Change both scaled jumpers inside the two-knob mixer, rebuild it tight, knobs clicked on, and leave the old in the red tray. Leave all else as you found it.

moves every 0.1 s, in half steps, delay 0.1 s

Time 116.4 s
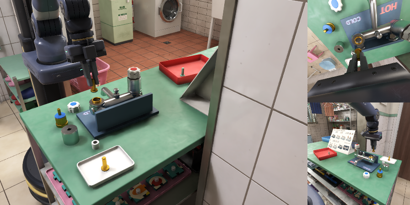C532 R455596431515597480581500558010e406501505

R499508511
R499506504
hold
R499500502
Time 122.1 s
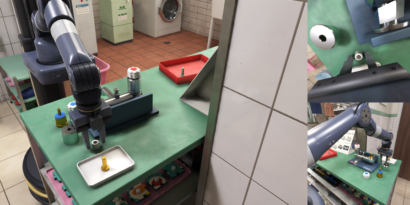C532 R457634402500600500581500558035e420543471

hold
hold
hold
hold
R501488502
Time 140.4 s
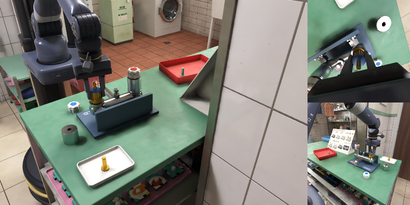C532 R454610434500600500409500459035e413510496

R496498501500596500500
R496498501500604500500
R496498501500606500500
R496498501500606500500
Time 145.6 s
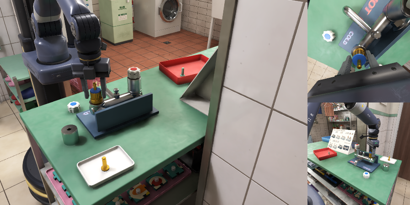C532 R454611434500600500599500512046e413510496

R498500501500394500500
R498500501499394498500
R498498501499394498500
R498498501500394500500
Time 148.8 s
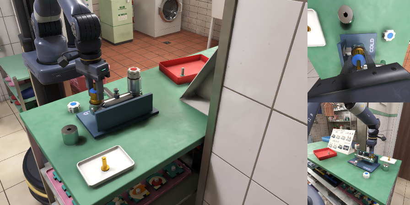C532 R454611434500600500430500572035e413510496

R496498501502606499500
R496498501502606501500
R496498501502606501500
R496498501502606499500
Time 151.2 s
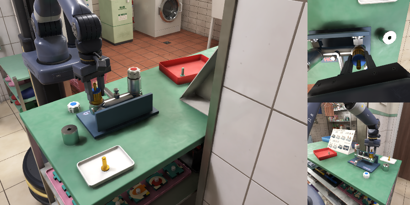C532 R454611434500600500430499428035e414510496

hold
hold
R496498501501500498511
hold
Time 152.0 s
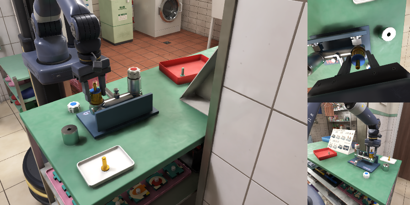C532 R454611434500600500428500431046e413510495

R498500501500416500500
R498500501498398499500
R499498502498394499500
R499498502500394500500
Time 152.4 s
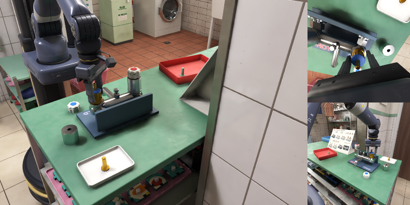C532 R454611434500600500481500402046e413510495

R499498502500392500500
R498498501500394500500
R498498501499396498500
R498500501499394498500
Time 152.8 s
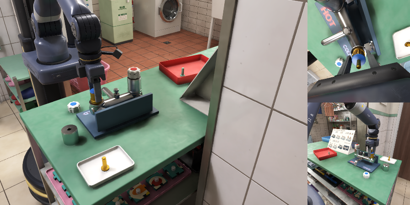C532 R454611434500600500557500418046e413510495

R498498501498394501500
R498498501498394501500
R499498502500394500500
R498500501500394500500
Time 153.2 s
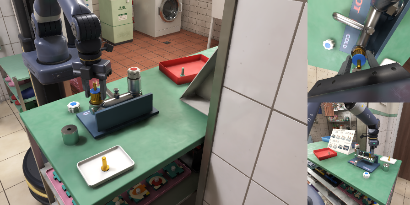C532 R454611434500600500599500483046e413510496

R498500501499392498500
R498498501499394498500
R499498502500394500500
R499498502500394500500
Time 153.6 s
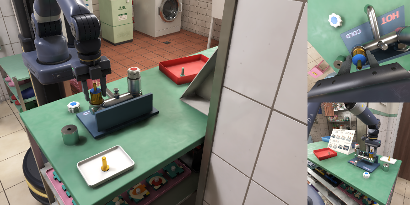C532 R454611434500600500574500567046e413510495

R498498501500394500500
R498498501498394499500
R498500501498394499500
R498498501500392500500
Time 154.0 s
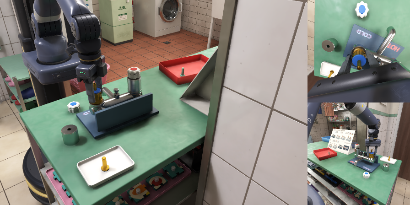C532 R454611434500600500514500599046e413510495

R498498501500394500500
R501498502499394498500
R499498502498394499500
R498498501498394499500
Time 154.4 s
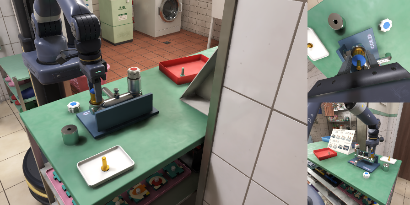C532 R454611434500600500431500573046e413510495

R498500501500402500500
R498500501500438500500
hold
hold
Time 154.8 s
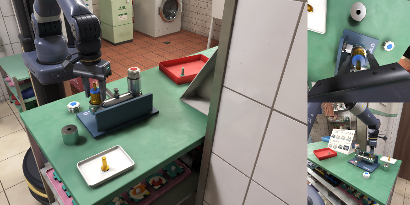C532 R454611434500600500406500533046e413510495

hold
R498498501500500500460
R498498501500500500460
R499498502500500500460
R497498503500500500464
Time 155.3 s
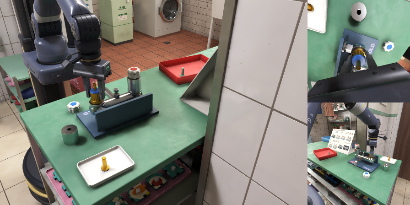C532 R454611434500600500406500533036e413510495

hold
hold
R497498503500522500500
R497498503500560500500
R499498502500588500500
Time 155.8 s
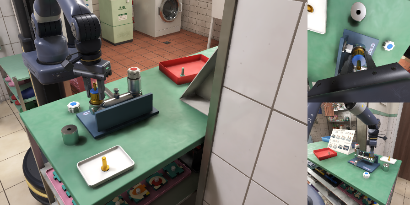C532 R454611434500600500408500539035e413510495

R499500502500596500500
R499500502500598500500
R499500502502598501500
R498498501502598501500
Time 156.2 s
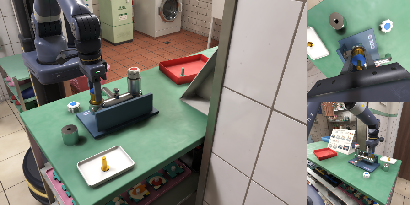C532 R454611434500600500453501588035e413510496

R498498501502598499500
R498498501502596499500
R498498501502596499500
R498498501502598499500
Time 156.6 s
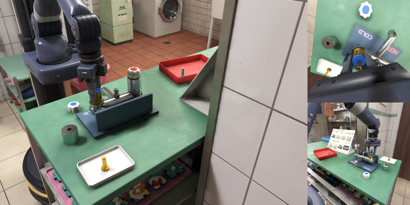C532 R454611434500600499533501595035e413510496

R498498501502598499500
R498498501502598499500
R498498501504596499500
R498498501504598499500
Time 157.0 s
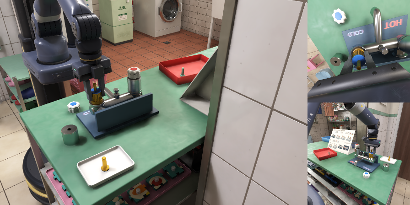C532 R454611434500600499582501557035e413510496

R498498499502598499500
R498498499502588499500
R498498499501574498500
R498498499501560498500
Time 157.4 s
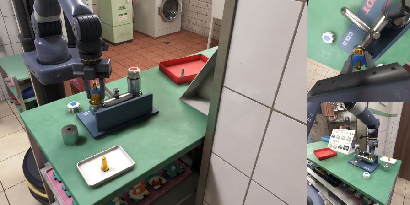C532 R454611435499600499599500490035e414510496

R498498499501550498500
R496498499499542498500
R496498499500538500500
R496498499500528500500
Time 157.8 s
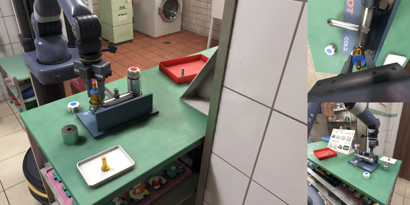C532 R454611434500600500587500451035e414510495

hold
R496498501500506500500
hold
hold
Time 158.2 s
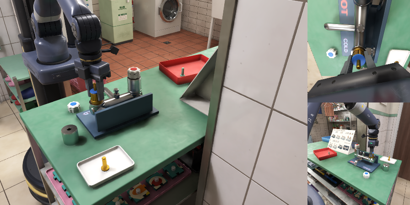C532 R454611434500600500583500444035e414510495

R498498501500504500531
hold
hold
hold
hold
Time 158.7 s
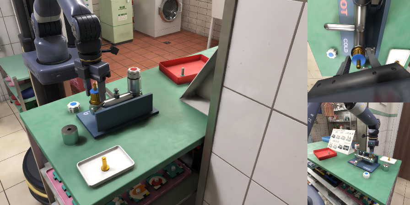C532 R454611434500600500582500443056e414510495

hold
R498488501
R498470501
R499448502
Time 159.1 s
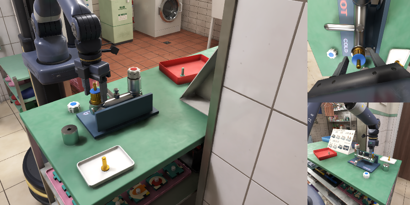C532 R454610434500600500582500443066e413510496

R497430503
R495434497500496500500
R491454490500488500500
R483482482500478500500
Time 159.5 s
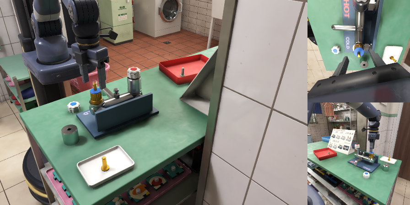C532 R454597434500600500583500444066e411506499

R476502472500470500500
R474516468500466500500
R475522470499464498500
R478522473499464498500
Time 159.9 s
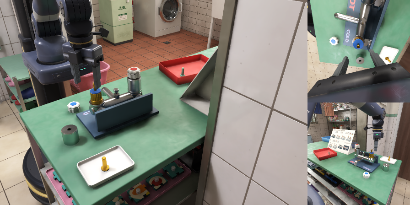C532 R450597428500600500593500462066e409508496

R478522473500462500500
R478524475500462500500
R478524475498464501500
R481524476498464501500
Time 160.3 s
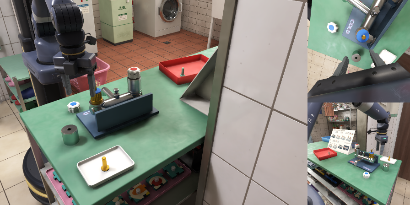C532 R445603422500600500600500493066e409512490

R481524478500464500500
R481526478500464500500
R481528478498464501500
R481530478498464501500
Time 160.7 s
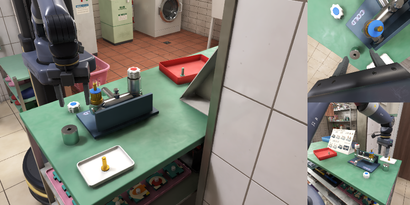C532 R441608417500600500599500517066e408515487

R481530478499464498500
R482532480499466498500
R484536481500466500500
R488534487500470500500
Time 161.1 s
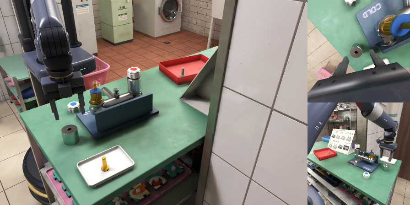C532 R437616411500600500589500546066e408520481

R492526494498480501500
R496516499498488501500
R498506501
R500502500500498500500
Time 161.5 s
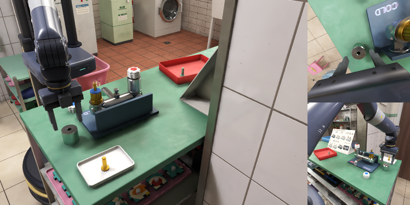C532 R436621410500600500582500557066e408522479

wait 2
R499498502
hold
R499504502
R499518502
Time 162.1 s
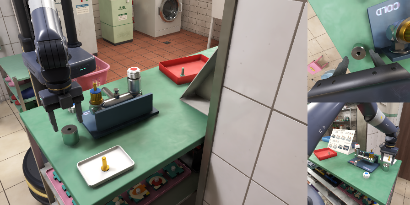C532 R436622410500600500581500558066e408523479

R499532502
R498544501
R498540501
R499528502
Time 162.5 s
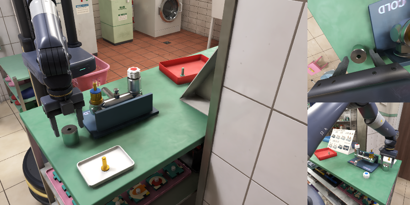C532 R436628410500600500581500558066e409525477

R499514502
R499506502
hold
R500500500
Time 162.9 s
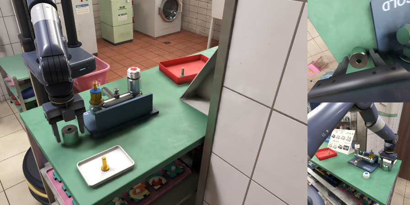C532 R436633410500600500581500558066e409527475

hold
hold
R499498502
R499498502500500500460
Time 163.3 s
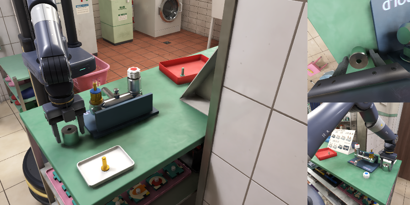C532 R436633410500600500581500558066e409528475

R499498502500500500460
R498498501500500500460
R498498501499500498460
R499498502499500498490
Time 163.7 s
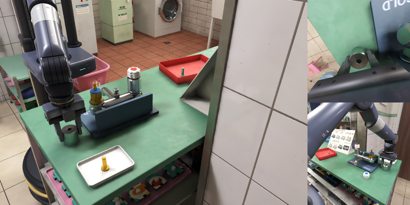C532 R436633410500600500581500558049e409528475

R499498502500500500490
R499488502500500500490
R501470502
R504444507
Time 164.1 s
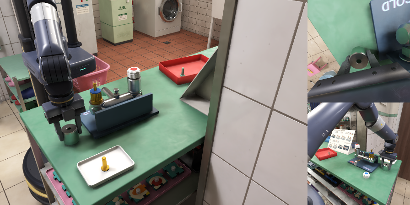C532 R436631410500600500581499558049e409527475

R511420518
R519408530
R525404539
R529408546
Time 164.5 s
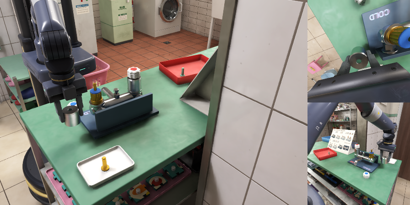C532 R439614414501600500581500558049e408519482

R534412549
R537412552
R538416556
R536430554
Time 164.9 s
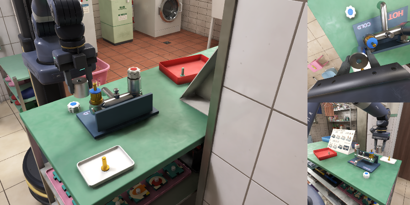C532 R447595425500600500582500558049e408509494

R532450547
R522472535
R512494522
R505506509
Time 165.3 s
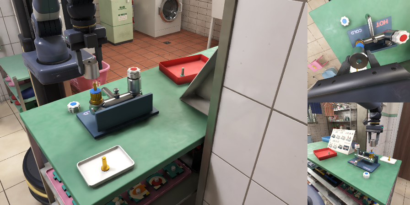C532 R453586434500600500582500558049e409504502

R503506503
hold
R498500501
hold
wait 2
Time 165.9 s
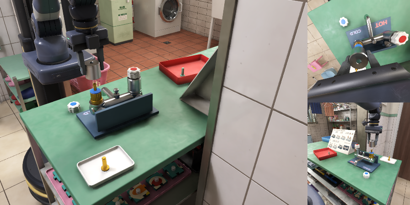C532 R454587434501600500582500558049e409504502

R498516501
R498532501
R498546501
R498552501
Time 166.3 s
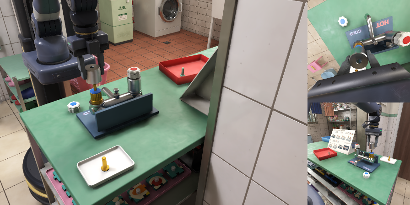C532 R454592434500600500582500558049e410505501

R498556501
R498552501
R498538501
R498526501
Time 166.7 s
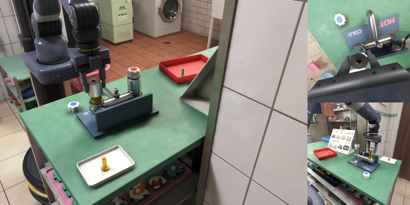C532 R454604434500600500581500558049e412507498

R498524501
R497526503
R499520502
R498512501
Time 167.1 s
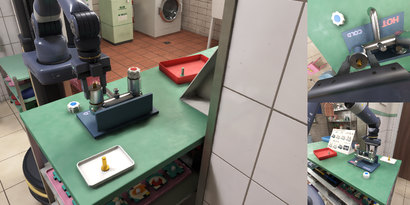C532 R454610434501600500581499558049e413509496

hold
hold
R498502501500500500513
hold
hold
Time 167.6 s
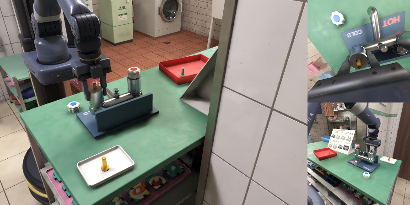C532 R454610434500600500581500558049e413510496

hold
R498486501
R498466501
R498446501
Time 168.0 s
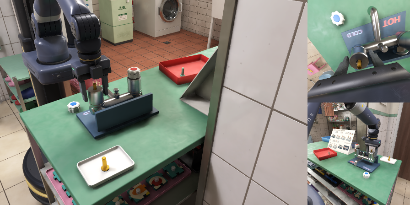C532 R454610434500600500581500558062e413510496

R499430502
R493436506
R485460513
R467494524
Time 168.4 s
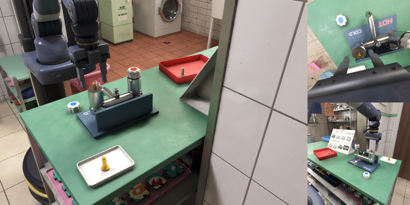C532 R454597435501600500581500558062e410506500

R448526537
R436548545
R432562548
R433570550
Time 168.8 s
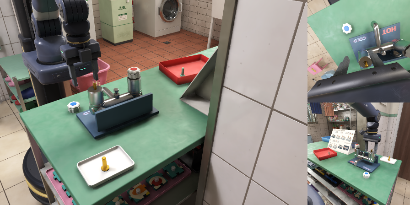C532 R444601442501600500581500558062e405501505

R435576549
R445574540
R457568531
R472550520
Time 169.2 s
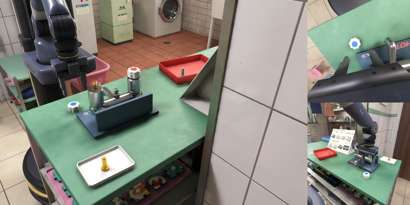C532 R431618451501600500581499558062e402500505

R484532511
R493518504
R498508501
R499504502
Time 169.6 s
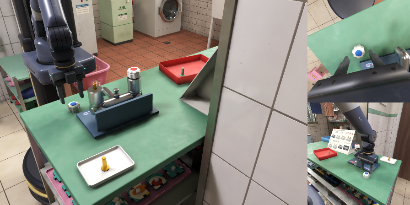C532 R427626454501600500581499558062e402502502

hold
hold
hold
R500518500
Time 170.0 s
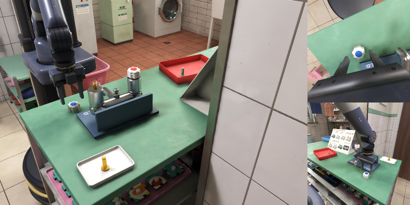C532 R427626454500600500581499558062e402502502

R498538501
R498542501
R498534501
R500522500
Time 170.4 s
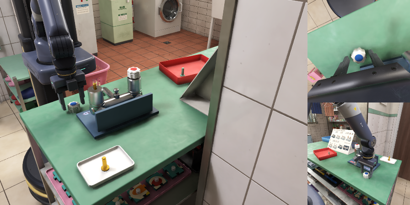C532 R427635454500600500581499558062e405506496

R500512500
hold
hold
R499498502
hold
